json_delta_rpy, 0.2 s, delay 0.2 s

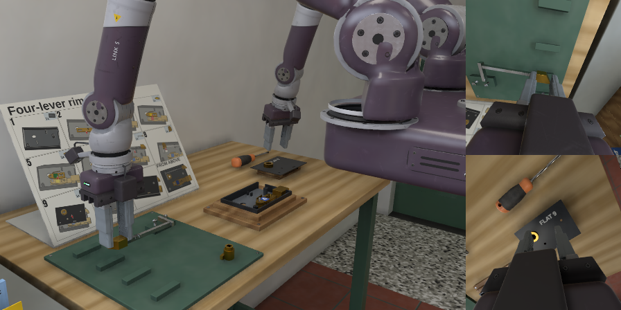R 514 -309 75, 21 -10 -97, -43 -90 1, 46. L 429 346 62, 0 1 -100, 6 100 1, 29. Base. Camera -158 789 424, 58 -76 -29, -79 -61 1

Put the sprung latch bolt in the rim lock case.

{"left": {"position": {"x": 9.6, "y": -33.2, "z": 1.3}, "rotation": {"roll": 1.2, "pitch": -1.3, "yaw": -12.0}, "grip": 0.00}}
